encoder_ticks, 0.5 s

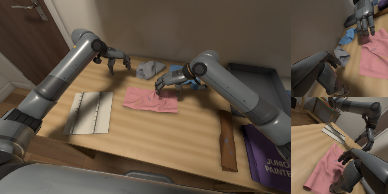R joints 36 43 -40 111 78 -71 -33, 508 -43 76, 1 3 -100, 5 100 3, 72, tips 17 2 123, 28 91 125, 6 91 124, -17 91 121. L joints 27 44 -18 103 64 -74 -17, 604 208 102, 0 -2 -100, -65 76 -2, 71, tips 17 -3 124, 28 -91 125, 6 -90 125, -16 -88 122. Torso joints 596. Base. Head 8 55. Camera 122 10 579, 57 8 -82, 14 -99 0
2455,2540,1598,3312,2934,1243,1678,72,17,2,123,28,91,125,6,91,124,-17,91,121,2352,2548,1843,3222,2780,1206,1860,71,17,-3,124,28,-91,125,6,-90,125,-16,-88,122,596,0,0,2048,2138,2674

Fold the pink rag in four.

2443,2548,1603,3288,2946,1250,1639,72,17,2,123,28,91,125,6,92,124,-17,91,121,2353,2542,1827,3206,2895,1175,1659,91,17,8,123,28,-100,125,6,-102,124,-17,-102,121,596,0,0,2048,2139,2674
